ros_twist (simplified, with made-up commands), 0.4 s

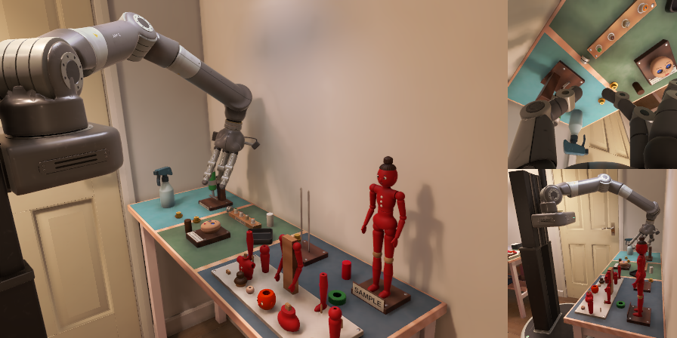R 661 247 838, -17 16 -97, -83 -56 5, 33, tips 0 -30 176, 30 123 159, 0 27 178, -30 121 160. Base. Camera -156 -782 1243, 66 70 -28, 72 -69 -5

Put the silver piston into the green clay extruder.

twist: {linear: {x: 0.018, y: -0.006, z: -0.057}, angular: {x: 0.06, y: 0.02, z: -0.72}}
gripper: {position: 0.033}
thumb: {thumb_x: 0.000, thumb_y: 0.000, thumb_z: 0.000}
index: {index_x: 0.000, index_y: 0.002, index_z: -0.002}
middle: {middle_x: 0.000, middle_y: 0.000, middle_z: 0.000}
ring: {ring_x: 0.000, ring_y: -0.001, ring_z: 0.002}
cmd_vel: {linear: {x: 0.000, y: 0.000}, angular: {z: 0.000}}
